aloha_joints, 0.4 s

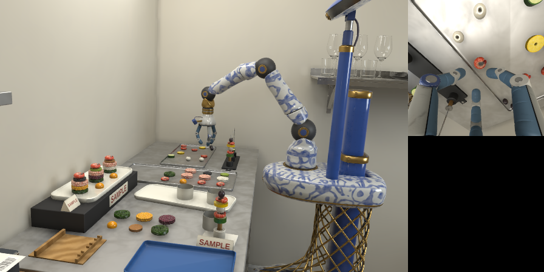R joints 5 29 -12 93 7 59 47, 530 -123 90, -1 0 -100, 39 -92 -1, 44, tips 0 -30 147, 26 15 147, -26 15 146. Torso joints 506. Base. Camera 233 1734 498, 16 -97 -20, -98 -17 4
[0.095, 0.515, -0.217, 1.628, 0.124, 1.022, 0.823, 0.31, 0.000, -0.030, 0.147, 0.026, 0.015, 0.147, -0.026, 0.015, 0.146, 0.506, 0.000, 0.000, 0.000]

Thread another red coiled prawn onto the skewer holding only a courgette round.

[0.121, 0.568, -0.191, 1.604, 0.128, 0.986, 0.733, 0.31, 0.000, -0.030, 0.146, 0.026, 0.015, 0.147, -0.026, 0.015, 0.146, 0.506, 0.000, 0.000, 0.000]
